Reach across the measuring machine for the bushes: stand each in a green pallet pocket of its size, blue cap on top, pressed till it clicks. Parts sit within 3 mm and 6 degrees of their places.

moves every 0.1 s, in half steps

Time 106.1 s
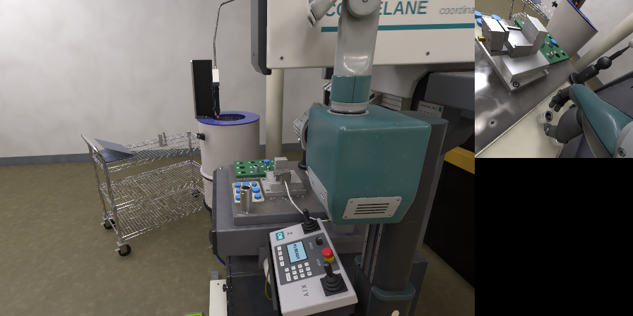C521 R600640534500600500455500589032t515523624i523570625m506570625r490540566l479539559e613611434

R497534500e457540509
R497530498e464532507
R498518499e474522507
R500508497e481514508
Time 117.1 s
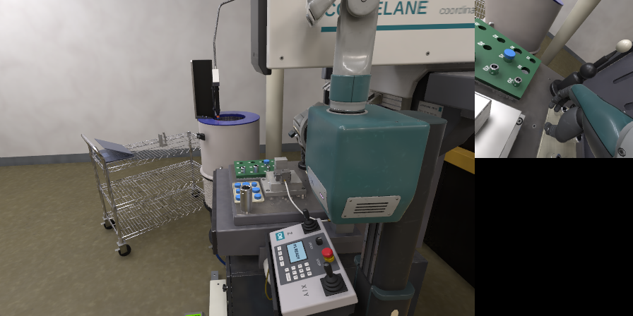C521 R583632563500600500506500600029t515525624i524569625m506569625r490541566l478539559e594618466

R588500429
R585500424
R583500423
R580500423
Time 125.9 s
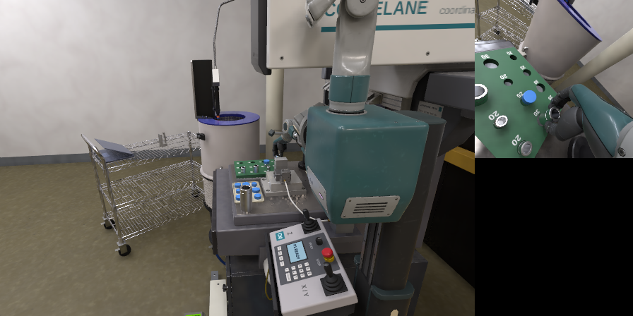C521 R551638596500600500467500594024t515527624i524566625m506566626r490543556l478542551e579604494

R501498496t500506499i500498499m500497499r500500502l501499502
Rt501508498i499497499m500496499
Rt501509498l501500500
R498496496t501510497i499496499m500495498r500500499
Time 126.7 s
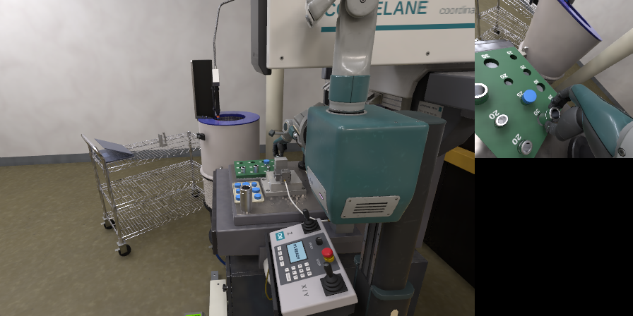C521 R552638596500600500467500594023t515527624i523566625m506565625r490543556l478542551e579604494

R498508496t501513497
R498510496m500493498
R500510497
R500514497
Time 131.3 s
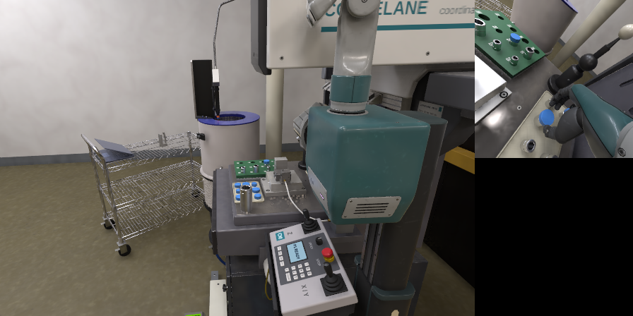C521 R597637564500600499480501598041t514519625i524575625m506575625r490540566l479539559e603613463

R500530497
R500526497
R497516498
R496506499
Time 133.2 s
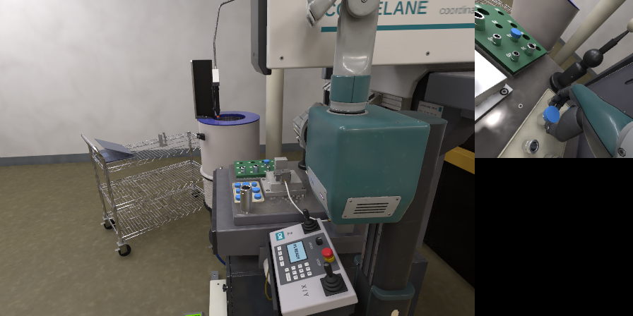C521 R597640564500600499480501598028t515527624i524570625m506570625r490540561l479539556e602614462

R493414499t502519495i499488498m500490497l501501498
R478416506t502518495i499489498m499491497r500501497l500501498
R457434512t502516496i499491498m499492498l500501498
R426460523t501514496i499493498m500494498r500501498l500500498
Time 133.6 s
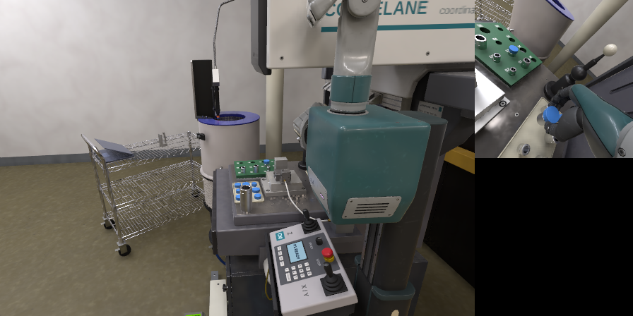C521 R593625565500600500480500598028t515526624i524570626m506569625r490541558l479541553e604610467

R403478533t501512497i499494498m500495498r500501498l500501498
R393490546t501510498m500496499
R397494554r499501499
R401496562t501513497i499493499m500494498r499501499
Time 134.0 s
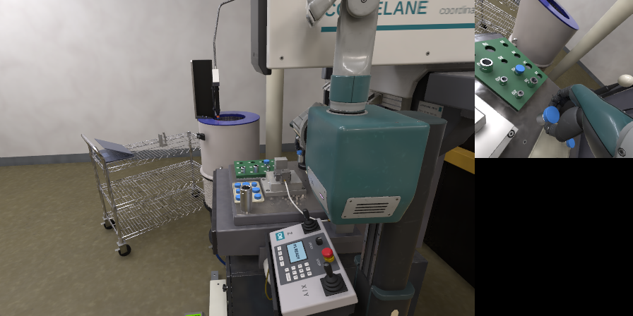C521 R574622575500600499480501598029t515526624i524570625m506569625r490542556l478541551e596608479

R407498567503502500500m500495498
R413498569503510500500m500494498
R420498570503520500500t501511498m500495499
R432496561502530501500t501510498
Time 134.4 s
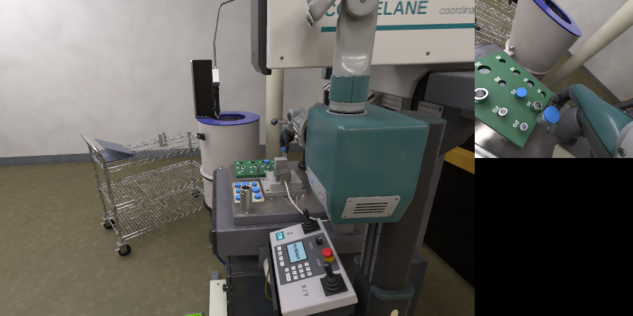C521 R556622589500600500486500599029t515526624i524570626m506569625r490543556l478542551e585603492

R442496551502536501500i499494499m500496499
R450496542501538498500t500507499i499496499m500497499
R454496540501540498500
R455498541503540500500r500500501l500500501
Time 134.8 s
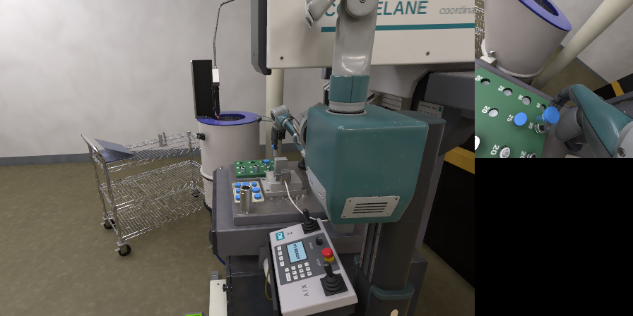C521 R546622599500600499512501599030t515525625i524570625m506569625r490543556l478542551e573598501

R454502543502540501500
R450508545500538500500m500498499
R451516543501536498500t500507498r500500501
R467530530501524498500l501499501
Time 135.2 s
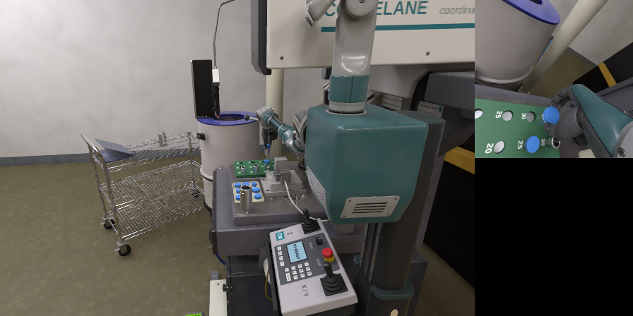C521 R536625609500600499538501593030t515525625i524570625m506569625r490542557l478542552e559589509

R485542513503514500500
R497542500t501510498i499495499m500496499
R502532497t501513497i499493498m500494498r500500499l500501499
R504518495t501514497
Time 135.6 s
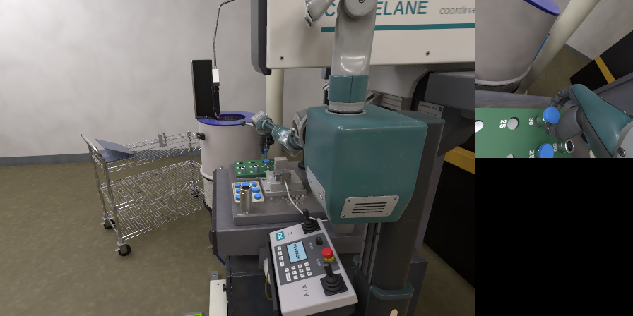C521 R533633611500600500544500590029t515525624i524570625m506569625r490542558l478541553e554587510

R501508496m500494498r500501498
Ri499493499l500500499
hold
hold
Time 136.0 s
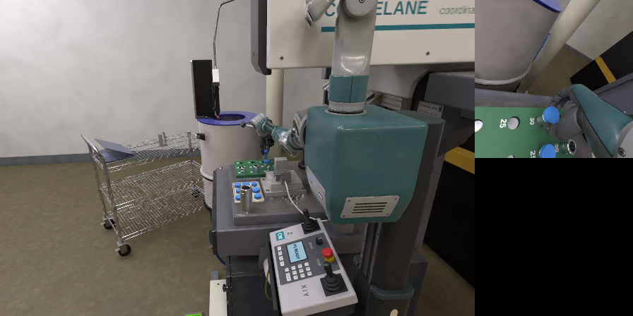C521 R533634611500600500544500590029t515526624i524570625m506569625r490543556l478542551e554588510

hold
Rt501512497m500495498
R503496492t501511498i499494499
Rt501510498m500496499
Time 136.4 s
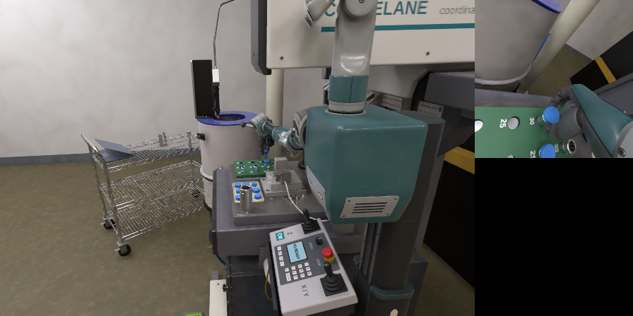C521 R534634611500600500544500590029t515525625i524570626m506569625r490543556l478542551e554588510

hold
Rt501509498
Ri500495499
Rt500508498m500497499
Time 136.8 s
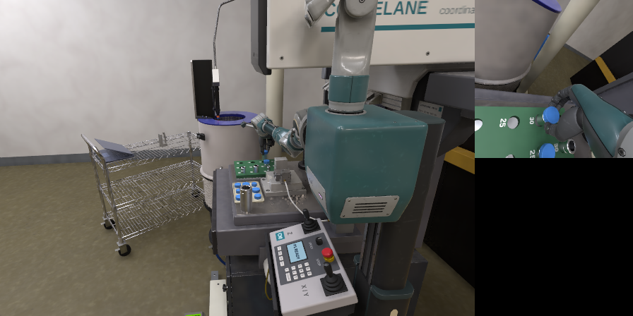C521 R534634611500600500544500590029t515525625i524570626m506569625r490543556l478542551e555588509

hold
R501504493501500498500t500507499i499496499r500500501l501500501
R499510492502500497500
R499512492t501509498i499495499m500496499
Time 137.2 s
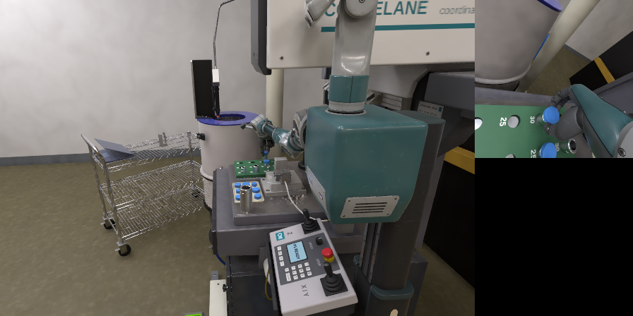C521 R534636611502600501544498590030t515525625i524570626m506569625r490543557l478542552e555589509

R499508494501500498500
R501512496t501508498i499496499m500497499
R501516496
R501518496
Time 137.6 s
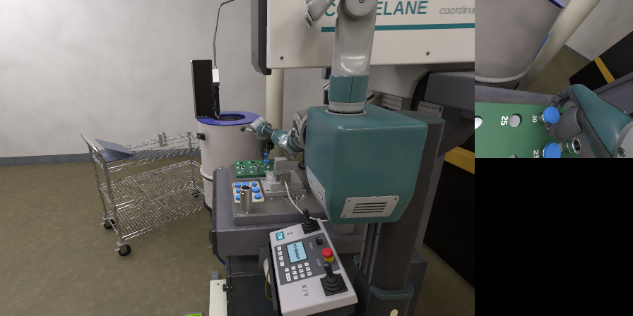C521 R533639611502600501544498590029t515525624i523570626m506569625r490543557l478542552e554590509

R501514496t500510498i500494499m500496499
R501508496t500511498r500500499l500500499
Rm500495498
hold
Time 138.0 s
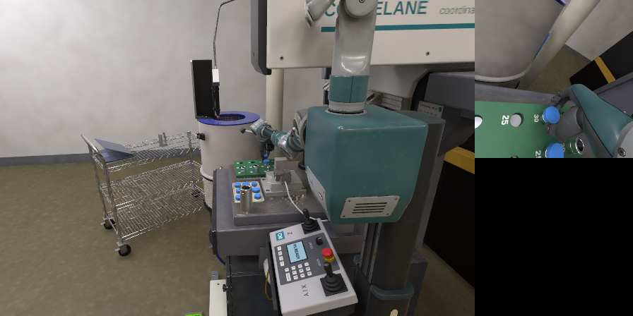C521 R534641611502600501544498590029t515525625i524570626m506569625r490543556l478542551e553590509

Rt501509498
Rt501508498i499495499m500496499
R502500494t501504499i499498499m500498499
Rt500501500i500501500m500500501
Rt500499500m500501500
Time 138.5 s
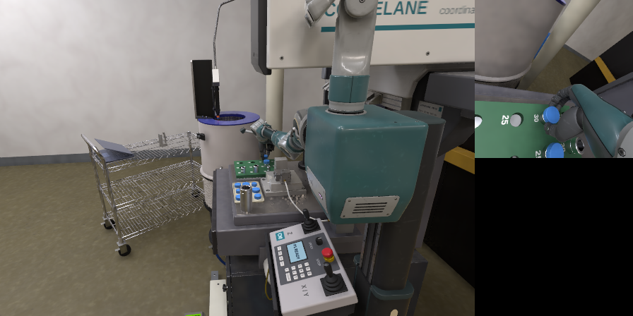C521 R534641611502600501544498590031t515524625i524571626m506570625r490543556l478542551e553590509

Rt500498500i500501500m500502500
Rt500498500i500502500m500502499
R501498496t500497500i500503500m500503500
Ri500503500
Rt500497500i500501500m500501500r500498502l500499501
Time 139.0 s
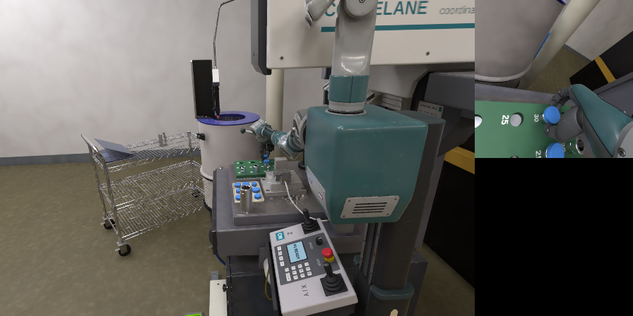C521 R534641611502600501544498590037t515521625i524574626m506573625r490543556l478542551e553590509

R502488494r500499504l501498505
R503474492t500499500r500497505l500499504
R512466481500498500500r500499507l500499503
R532462462500494500500i499499500l500500502
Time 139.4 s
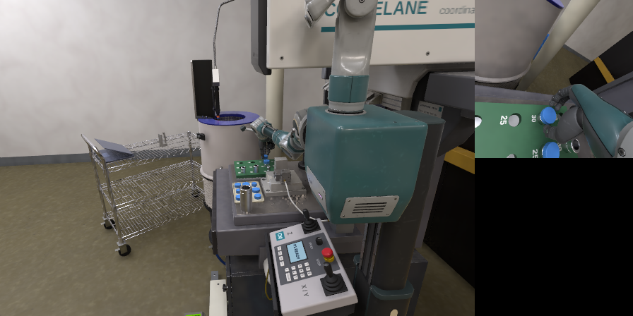C521 R534637610502600501543498590039t515520625i524574626m506573625r490540562l478540555e556591508

R557470440499488502500
R576480425499480502500r500500502l501500502
R587492418497474500500e602552435
R588498417497468500500l500500502e601542429
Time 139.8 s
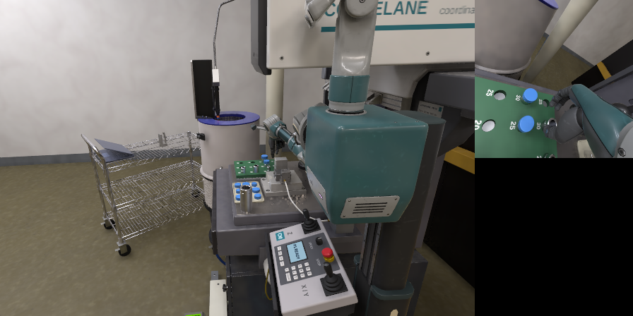C521 R548633596501600501532498595038t515520625i523573626m506573625r490540566l479540557e574602497

R587500415497464500500l500500502e596534426
R587500415497462500500e590528421
R587498415497462500500e586518420
R585498417499462502500e580508418
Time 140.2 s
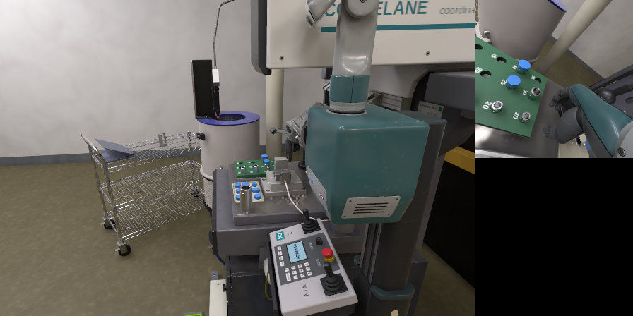C521 R566633580501600501507499600038t515520625i523573626m506573625r490540566l478540559e594608481

R584500416499462502500
R584502416499464502500
R584502416497466500500
R584500419497470500500
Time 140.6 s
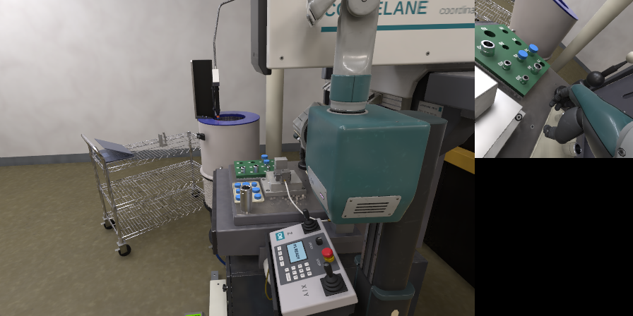C521 R583633563500600501482499598038t515520625i523573626m506573625r490540566l478540559e608608463

R576504425499474502500
R566512435499480502500
R548518451500488500500
R529522469498494499500
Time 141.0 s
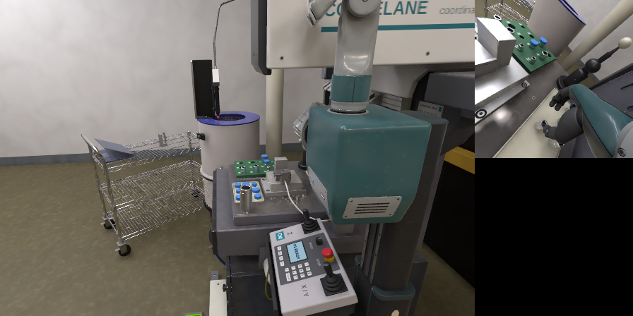C521 R596634551500600500468500595038t515520625i523573626m506573625r490540566l478540559e615606449

R511520486
R502512494
hold
hold
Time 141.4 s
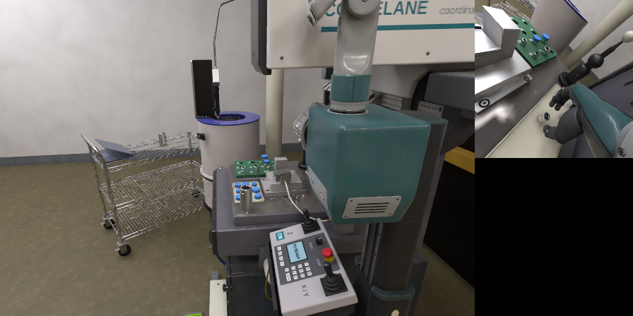C521 R599638548500600500467500594038t515520625i523573626m506573625r490540566l478540559e615607447

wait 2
R498500499
R498502499t500504500i500497500m501498501
R496512499t500506500i500495500m501496501
R496522499m500495500
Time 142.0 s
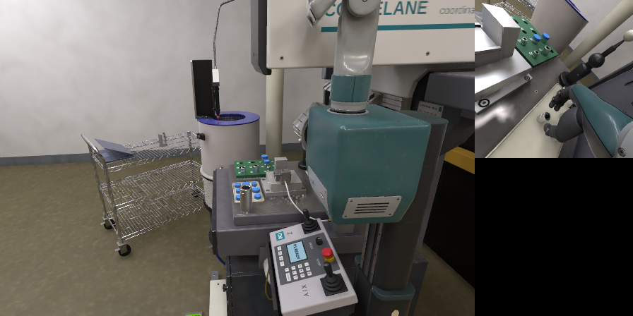C521 R598639549500600500467500594031t515524625i523570626m507571626r490540566l478540559e615607447

R497532500t501504499m500498499
R497536500t501510498i500494499m500495498r500500498l501500498
R498530499t501500500i500499500m500499500r499500500l500499500
R497518498t500498501r500500501
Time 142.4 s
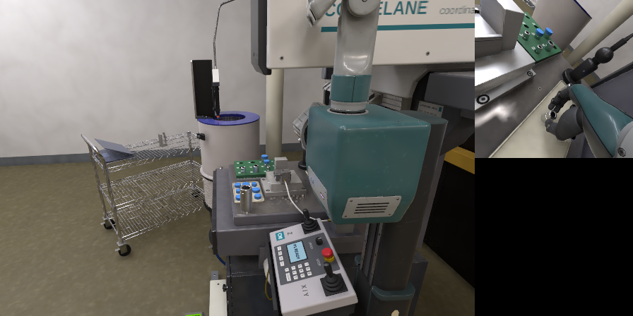C521 R598646549500600500467500594022t516529624i523566625m506567625r490540565l479539559e613609446

R500508497r500500501
hold
hold
R497498498
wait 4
R498500499
R496500502
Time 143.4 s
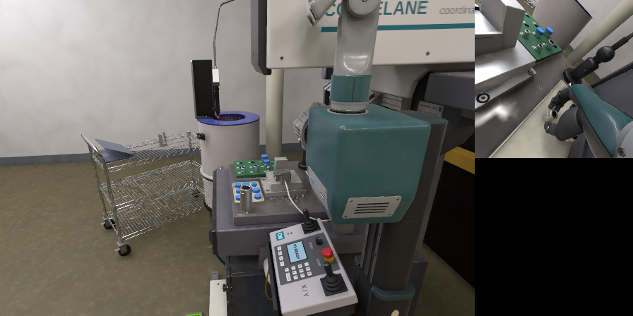C521 R599647549500600500467500594026t515526625i523567626m506568625r490540566l478539559e613610446

hold
hold
hold
R499498494t500504500i500497500m500498500
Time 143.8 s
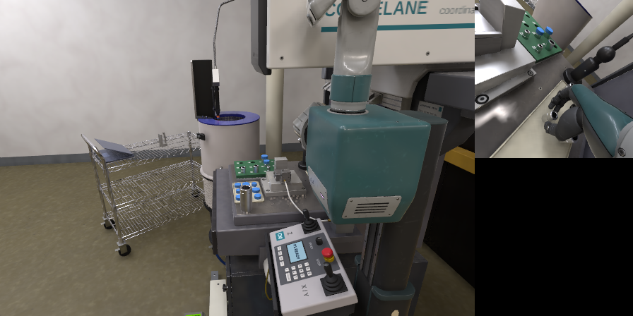C521 R598647549500600500467500594026t515526625i523567626m506568625r490540566l478539559e613610446

R501500493t500507500i500495500m500495500
Ri500494500
Ri500495500m500495500
Rt500502499i500498499m500499500
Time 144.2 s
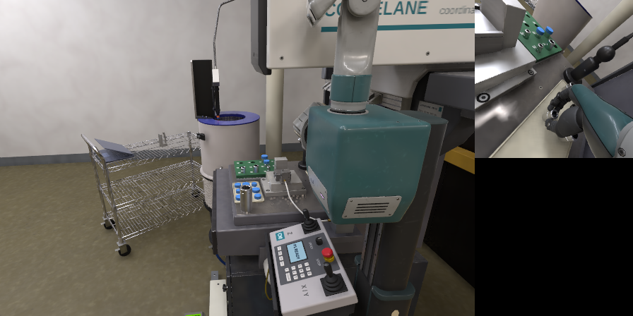C521 R598647549500600500467500594016t515532625i523562626m506563625r490540566l478539559e613610446

R497496498t500507498i500497499m500498499r500501499l501501499
R497484498t501511496i499496498m500497498r500500497l501501497
R498466499m500496498
R498440499t501510497i499495498r500500497e512486514
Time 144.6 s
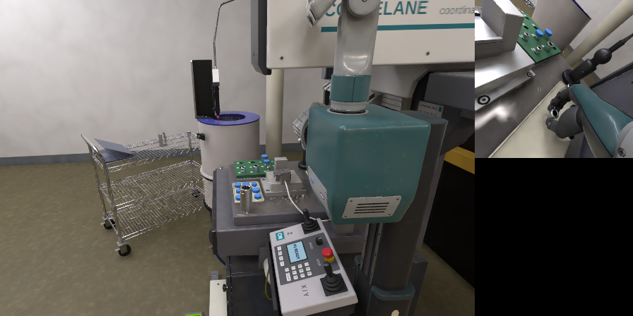C521 R598643549500600500467500594013t515534624i523562625m506563625r490540563l479540557e614609446

R496420499i499494498m500495498r500500497l501500498e504490524
R484420510t501511497i499493498m500494498r500500497l501500498e492498537
R467434525t501513496i499493498r500500497l500500498e488496551
R446458546r500500497l500500498
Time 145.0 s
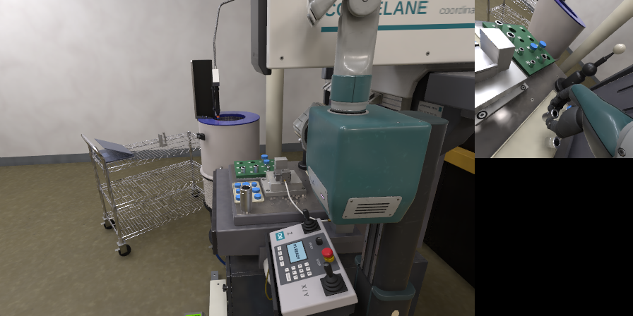C521 R594628552500600500467500594012t515534624i524562625m507562625r490540560l479540554e613608452

R431472563500500500500t501514496i499493498l500500498
R419488568m499493497r500501497l500501498
R411494568
R406498561
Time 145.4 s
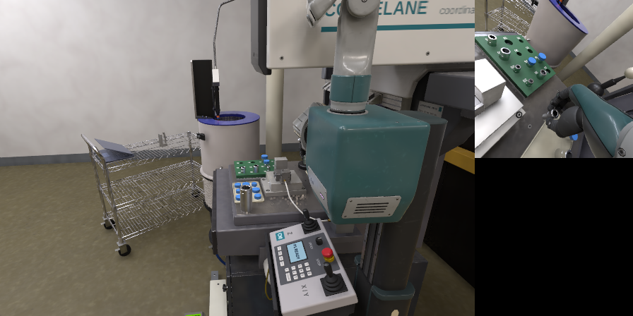C521 R578626567500600499467501594012t515535624i524562625m506562625r490541557l479541552e608606467

R403496556t502513496i499492498r499501499l500501499
R399498551
R397498547
R395498543t501512496i498493498m500494498r500502499
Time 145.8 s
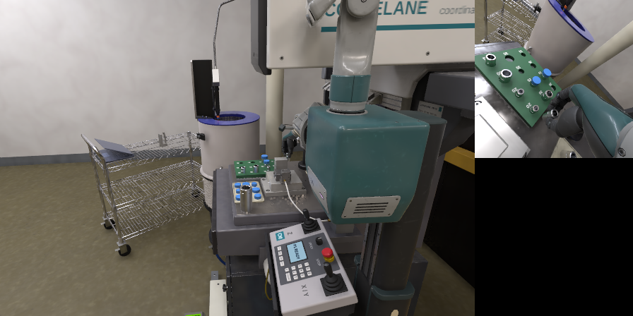C521 R558626577500600499467501594012t515535624i524561625m506562625r490541556l478541551e598604481

R395498540
R394498539t501511497i499494498m500495498
R394498539t501510497
R394498539
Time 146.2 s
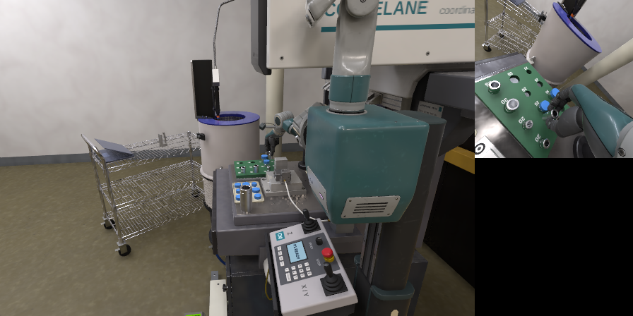C521 R537626586500600499467501594012t515534624i524561625m506562625r490543556l478542551e586602493

R398500537
R407510534t501510497m500496498
R424522529
R452540516
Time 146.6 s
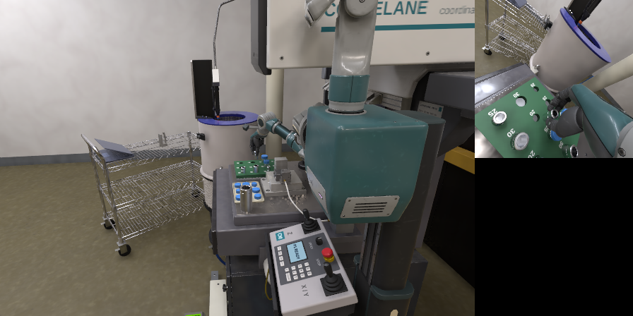C521 R519630593500600499467501594012t515534624i524561625m506562625r490543556l478542551e573597501

R481550505
R498548496
R502534497502500501500
R501518496
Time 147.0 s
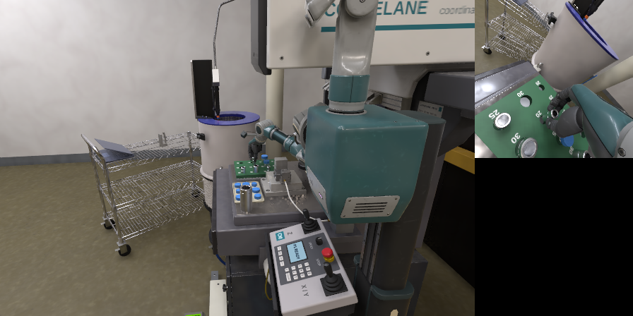C521 R518638594500600500467500594012t515534624i524561625m506562625r490543556l478542551e570599500

R500508497
R500500497
hold
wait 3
R502498497
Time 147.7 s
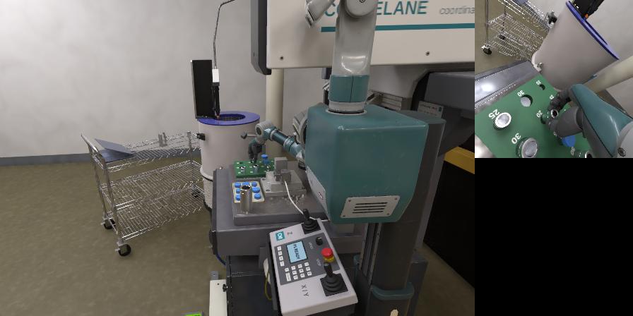C521 R518639594500600500467500594012t515534624i524561625m506562625r490543556l478542551e570600500

hold
hold
hold
R502500494
R503504492
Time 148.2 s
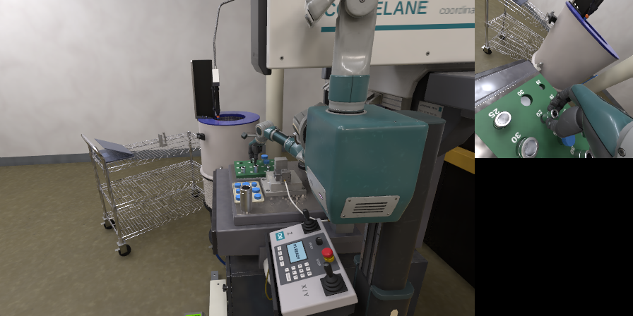C521 R519639593500600500467500594012t515534624i524561625m506562625r490543556l478542551e571600500

R505504494
hold
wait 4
R497500498
R497504498
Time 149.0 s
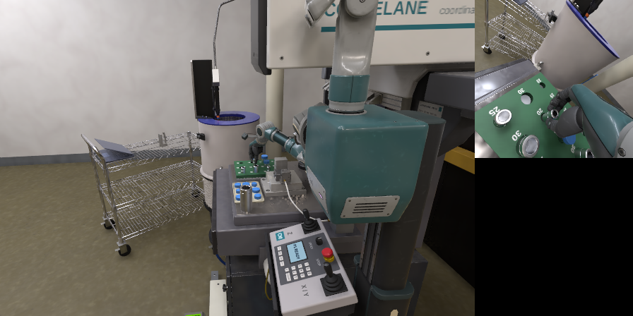C521 R519640593500600500467500594012t515534624i524561625m506562625r490543556l478542551e571601499

R500508497
R501512496
R500516497
R500518497t502511497i498493498
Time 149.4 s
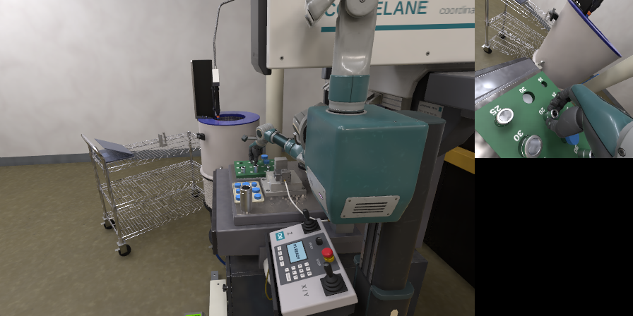C521 R519643593500600500467500594012t515534624i524561625m506562625r490543556l478542551e571601499

R501516498
R502510497
hold
hold
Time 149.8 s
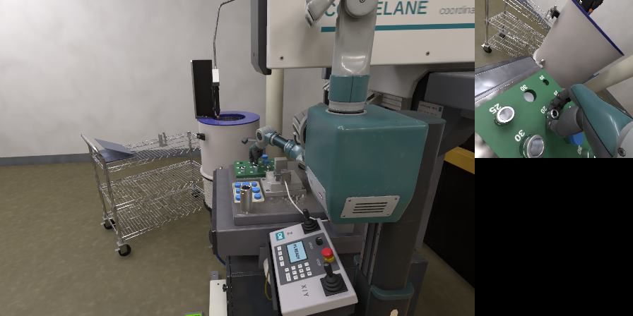C521 R519645593500600500467500594012t516534624i523561625m506562625r490543556l478542551e570602499

R500500497t501508497i499495498m500497499
Rt500503499i500498499m500499499
Rt500499500i500501500m500501500
Rt500499500i500501500
R500498497t500498500i500502500m500502500
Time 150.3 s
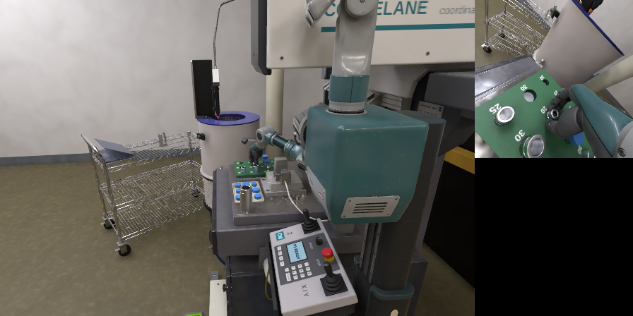C521 R519645593500600500467500594016t515532624i523563625m506563625r490543556l478542551e570602499

Rt500498500i500503500m500503500
Rt500494500i500505500m500505500r500499501l500499501
Rt500495500i500503500r500499502l501498503
Rm500501501r500498506l501498505
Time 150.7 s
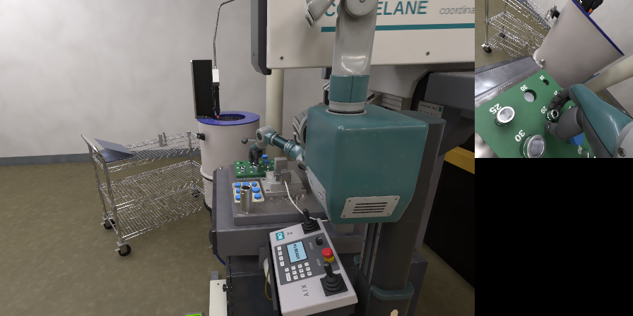C521 R519645593500600500467500594025t515527624i524567625m506568625r490542557l478540553e570602499

Rr500499504
R500496497r500497504
R500484497r500498503l500500502
R501470496r500499503
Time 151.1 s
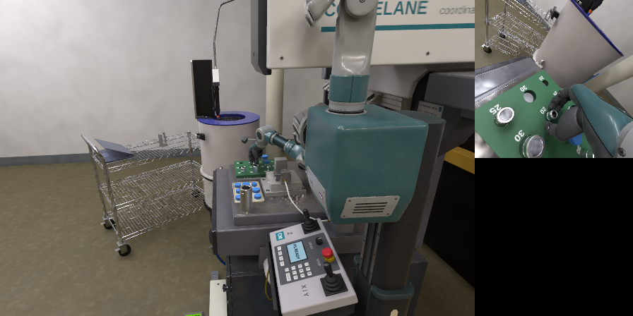C521 R519643593500600500467500594025t515527624i524567625m506567626r490539563l479539557e570602499

R507454495r500500502l500500502
R517446491l500500502
R540450481500504500500r500501502
R567466469500508500500e550506478
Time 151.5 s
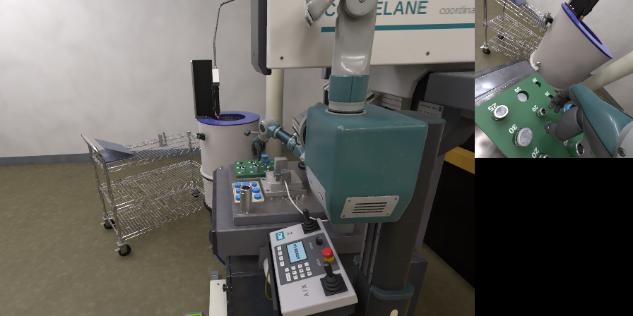C521 R524634591500600500468500595025t515527624i524567625m506567626r490540565l478539559e574601498

R591482462500512500500e561514464
R599490458500514500500e562518457
R603498456500518500500
R600500457498518499500
